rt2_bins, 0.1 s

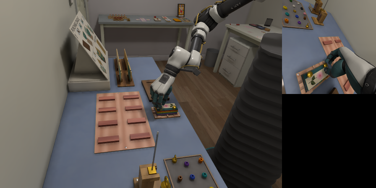R 310 -431 827, 0 -1 -100, 99 -14 0, 17, tips 15 31 124, 24 62 125, 7 62 125, -10 40 66, -22 39 60. Base. Camera 892 -176 1310, -70 -44 -57, -56 82 5

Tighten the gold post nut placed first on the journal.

0 129 128 128 127 129 153 211 128 128 128 128 128 128 128 128 128 128 128 128 128 128 128 128 128 128
